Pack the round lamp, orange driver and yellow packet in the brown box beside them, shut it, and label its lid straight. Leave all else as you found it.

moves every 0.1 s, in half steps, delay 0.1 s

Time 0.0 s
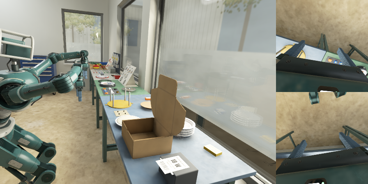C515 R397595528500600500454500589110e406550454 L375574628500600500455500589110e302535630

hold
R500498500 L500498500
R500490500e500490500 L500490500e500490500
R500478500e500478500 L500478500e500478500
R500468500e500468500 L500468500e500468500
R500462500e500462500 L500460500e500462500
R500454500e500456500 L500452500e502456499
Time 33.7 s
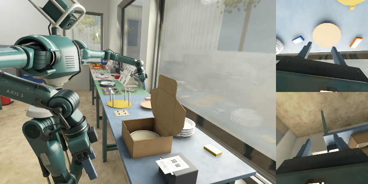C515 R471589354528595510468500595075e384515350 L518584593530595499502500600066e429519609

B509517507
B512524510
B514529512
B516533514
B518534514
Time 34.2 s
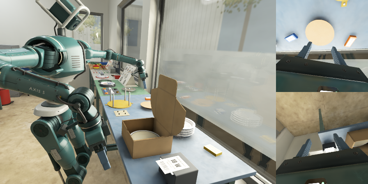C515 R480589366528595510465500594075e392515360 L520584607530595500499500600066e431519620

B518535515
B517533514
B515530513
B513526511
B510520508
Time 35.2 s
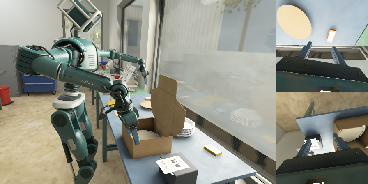C515 R500589398527595512458500591075e413515385 L523584641530595502492500600066e433519648

hold
L506528517501496494500
L513556536502494488500
L518580551502492482500
L521588555503490480500
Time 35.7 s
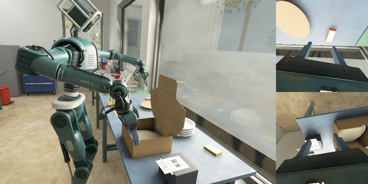C515 R500589397527595512458500591075e413515385 L524590644533594503490500600066e433521647

L523594553503490480500
L524594546502492482500
L524586529502494488500
L520570515
L513540506e525520479
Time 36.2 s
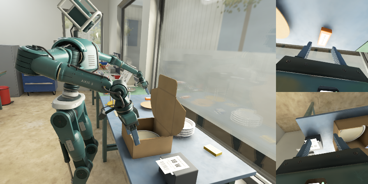C515 R500589398527595512458500591075e413515385 L529611656546588508483500599066e437533643

hold
hold
hold
L508516503500506500490
L515530506500510500500
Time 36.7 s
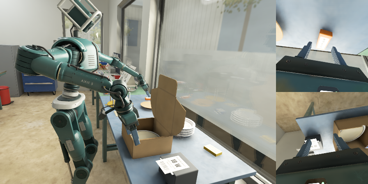C515 R500589397527595512459500591075e413514385 L532618657547588508482500598066e440535641

L522540505500508500500
L522538503
L512524502
L504508501
L500500502
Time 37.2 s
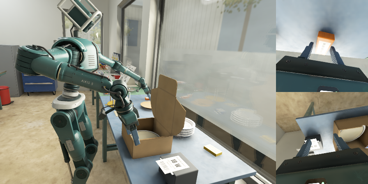C515 R500589397527595512458500591075e413514385 L536626658547588506487500599056e447543633

L500500500500500498482
hold
hold
hold
hold
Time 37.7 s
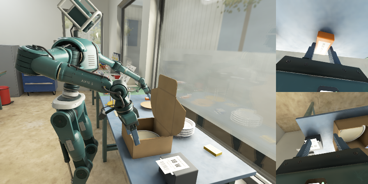C515 R500589398527595512458500591075e413514385 L536626658548587506487500599042e447543633

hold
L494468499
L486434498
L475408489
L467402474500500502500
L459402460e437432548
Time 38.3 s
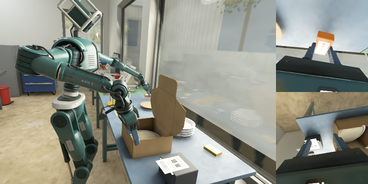C515 R500589398527595512458500591075e413514385 L533615657548587506487500599042e440535641

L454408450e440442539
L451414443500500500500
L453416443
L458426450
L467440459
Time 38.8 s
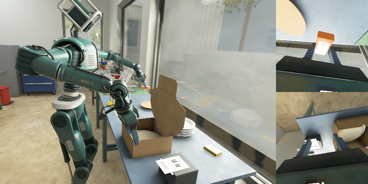C515 R500589398527595512459500591075e413514385 L523593646548588507487499599042e424521651

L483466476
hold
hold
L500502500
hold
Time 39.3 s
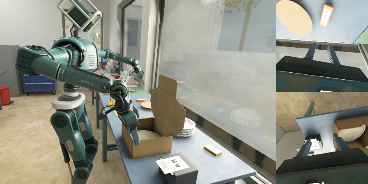C515 R500589398527595512458500591075e413515385 L517583639548588507487500599038e419519652

L500500500
L500500500500500500528
L498516498499500508500
L494536497498502518500
L493554495496504528500
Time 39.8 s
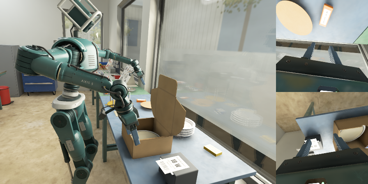C515 R500589398527595512458500591075e413515385 L517584639546588506487500599050e420519652

L491562495498504534500
L489566494497502538500
L489566494495502538500
L489574494495504536500
L489582494498504534500
